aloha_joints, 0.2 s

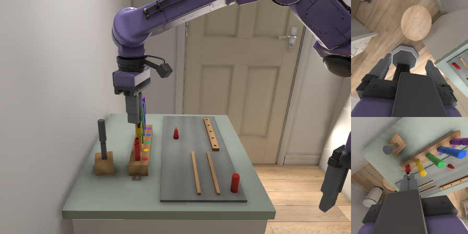R joints 130 10 -32 67 41 -78 39, 559 -496 150, -1 0 -100, -80 -60 1, 5. L joints 142 -4 40 91 -5 -69 67, 475 -6 165, 0 0 -100, 0 -100 0, 94. Torso joints 694. Camera 834 57 421, -54 -74 -40, -82 58 3
[2.485, -0.066, 0.691, 1.586, -0.088, -1.207, 1.168, 1.00, 2.271, 0.180, -0.556, 1.177, 0.719, -1.362, 0.675, 0.05, 0.694]

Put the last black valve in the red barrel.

[2.486, -0.065, 0.692, 1.588, -0.088, -1.207, 1.168, 1.00, 2.224, 0.193, -0.531, 1.160, 0.708, -1.311, 0.619, 0.00, 0.694]
